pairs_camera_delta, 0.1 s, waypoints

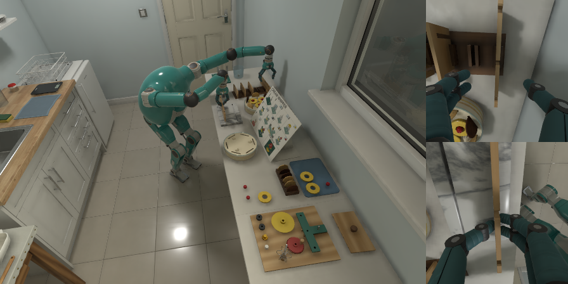R 67 -283 1791, 1 70 71, -99 11 -9, 1, tips 0 -9 144, 12 9 146, -12 9 146. L 437 -514 1967, 7 72 69, 98 -19 9, 86, tips 0 52 145, 12 -51 147, -12 -51 147. Base. Camera 1110, -7 -73 -68

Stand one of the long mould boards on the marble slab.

R: position x=+2 y=+3 z=+1 rotation rx=+0.5 ry=+0.3 rz=+0.5 grip=-1 thumb thumb_x=+0 thumb_y=+28 thumb_z=-18 index index_x=+0 index_y=-23 index_z=-12 middle middle_x=+0 middle_y=-23 middle_z=-12 | L: position x=+0 y=+1 z=+1 rotation rx=-0.3 ry=+0.5 rz=+0.3 grip=-24 thumb thumb_x=+0 thumb_y=-15 thumb_z=+0 index index_x=+0 index_y=+12 index_z=+0 middle middle_x=+0 middle_y=+11 middle_z=+0 | base forward=+0 left=+0 turn_left=+0.0
